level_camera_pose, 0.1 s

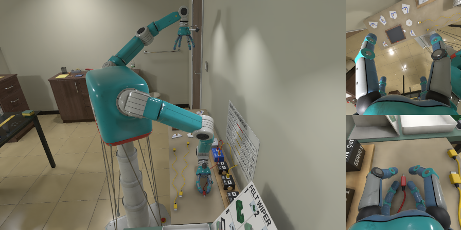R 132 844 773, -5 53 -85, -68 60 42, 32, tips 0 -24 123, 24 0 123, 0 22 122, -22 0 122. L 69 216 1429, 0 100 0, 44 0 -90, 126, tips 0 73 123, 73 0 123, 0 -73 123, -73 0 123. Base. Camera 868, -2 45 89, 100 4 0
R533711443495553415432560542032t500500500i500500500m500500500r500500500 L517554607500600500544500410126t500500500i500500500m500500500r500500500 B500500500

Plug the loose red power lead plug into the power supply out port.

R533712443495553415432560542036t500501499m500503501r498500501 L518554607
